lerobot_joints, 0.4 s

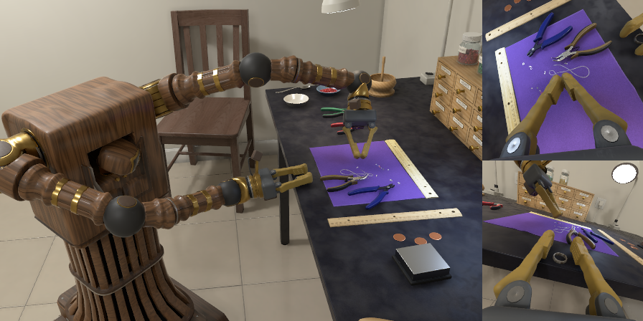R joints 73 -18 78 64 139 -40 -60, 505 330 767, 64 76 13, 76 -64 0, 30. L joints 115 22 -44 47 77 -88 67, 595 467 795, 40 -59 -70, -82 -57 1, 0. Torso joints 142. Camera 1104 -553 1434, -59 63 -50, 75 66 -6
{"right_j1.pos": 73.1, "right_j2.pos": -17.6, "right_j3.pos": 78.2, "right_j4.pos": 64.4, "right_j5.pos": 138.9, "right_j6.pos": -40.5, "right_j7.pos": -60.2, "right_grip.pos": 30, "left_j1.pos": 114.9, "left_j2.pos": 21.9, "left_j3.pos": -44.4, "left_j4.pos": 47.2, "left_j5.pos": 77.1, "left_j6.pos": -88.3, "left_j7.pos": 67.1, "left_grip.pos": 0, "t1.pos": 141.6}

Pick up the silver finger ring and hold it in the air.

{"right_j1.pos": 67.1, "right_j2.pos": -17.3, "right_j3.pos": 86.0, "right_j4.pos": 63.2, "right_j5.pos": 134.6, "right_j6.pos": -35.9, "right_j7.pos": -66.6, "right_grip.pos": 22, "left_j1.pos": 115.0, "left_j2.pos": 21.9, "left_j3.pos": -44.4, "left_j4.pos": 47.2, "left_j5.pos": 77.1, "left_j6.pos": -88.3, "left_j7.pos": 67.1, "left_grip.pos": 0, "t1.pos": 141.7}
